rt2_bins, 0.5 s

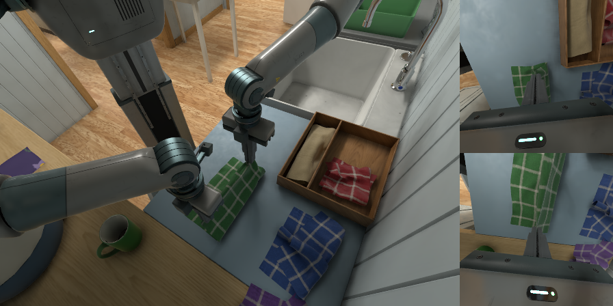R 548 -61 89, 0 1 -100, 92 39 1, 2. L 471 142 93, 1 0 -100, 92 39 0, 2. Base. Camera 802 -78 669, -54 25 -81, 55 83 -11

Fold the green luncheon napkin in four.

0 99 116 106 128 128 128 249 98 115 104 128 128 128 255 128 128 128
